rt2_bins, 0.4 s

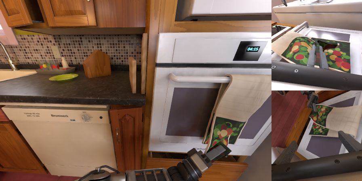R 341 -515 1005, 34 62 -71, 42 57 71, 110. L 416 -270 757, 40 -80 45, 37 -31 -88, 3. Head 10 24. Camera 131 16 1114, 90 16 -41, 17 -98 0

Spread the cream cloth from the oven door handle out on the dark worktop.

0 128 128 128 128 128 128 0 128 128 129 126 130 127 253 128 128
